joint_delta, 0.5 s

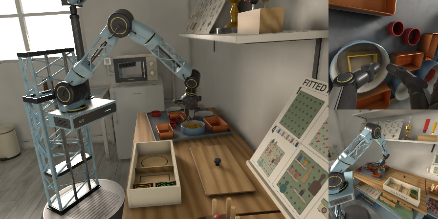R joints -11 42 22 99 12 48 -113, 601 393 97, -28 31 -91, -61 68 41, 12, tips 0 -19 176, 30 125 157, 0 17 178, -30 125 157. Torso joints 429. Camera 1256 -890 604, -52 80 -30, 85 52 -6

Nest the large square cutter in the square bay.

R502529500503495471491499t500500499i500500500m500500500r500500500
